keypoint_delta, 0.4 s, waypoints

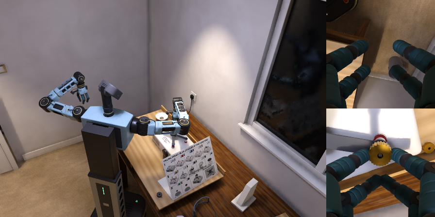R 141 1374 1631, 0 100 0, -14 0 99, 21, tips 18 -19 131, 19 18 132, -19 5 127, -19 -5 127. L -616 1207 1691, 0 100 0, -70 0 71, 28, tips 19 22 131, 19 -22 131, -19 -21 131, -19 21 131. Base. Camera 1607, 2 60 80, 100 -3 0

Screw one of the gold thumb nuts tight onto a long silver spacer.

R492501483476499525528499476t500519493i500469485m500484492r500515492 L500500500497500503503500497t500500500i500499500m500500500r500500500 B500500500
